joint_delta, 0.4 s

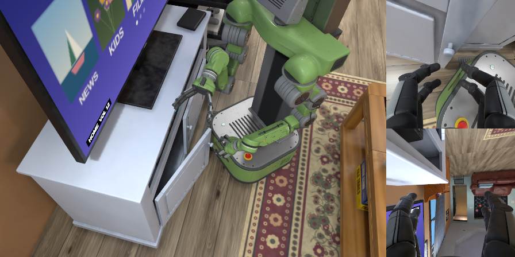R joints -34 -16 66 113 142 113 53, 474 64 820, 78 52 -34, -55 83 0, 126, tips 18 -74 147, 18 74 147, -18 74 147, -18 -74 147. L joints -2 -50 30 111 63 -93 67, 287 49 362, 20 -57 -80, -78 -58 22, 40, tips 19 28 147, 18 -28 147, -18 -28 146, -18 28 146. Torso joints 281. Camera 854 715 1821, -28 -48 -83, -86 50 0

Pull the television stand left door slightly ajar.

Rm500500500r500500500 L481470556528479330537499i500500500m500500500r500499500
